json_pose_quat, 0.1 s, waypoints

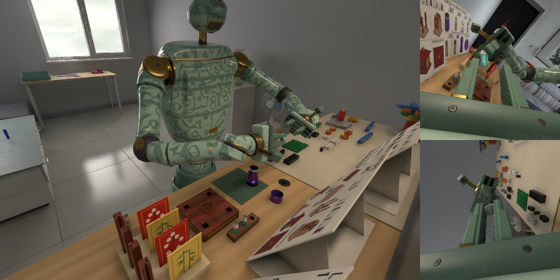R 530 -35 240, 12 98 -13, 20 -15 -97, 13. L 515 58 246, 15 -98 12, -91 -10 41, 31. Base. Camera 824 -609 533, -67 59 -45, 66 76 1
{"right": {"position": [0.530, -0.035, 0.240], "rotation": [0.650, -0.751, -0.037, -0.112], "gripper": 0.013}, "left": {"position": [0.515, 0.058, 0.246], "rotation": [0.593, 0.584, -0.317, 0.454], "gripper": 0.031}, "base": [0.000, 0.000, 0.000]}

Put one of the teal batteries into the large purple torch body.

{"right": {"position": [0.529, -0.024, 0.252], "rotation": [0.678, -0.720, 0.004, -0.146], "gripper": 0.000}, "left": {"position": [0.515, 0.057, 0.246]}, "base": [0.000, 0.000, -0.001]}
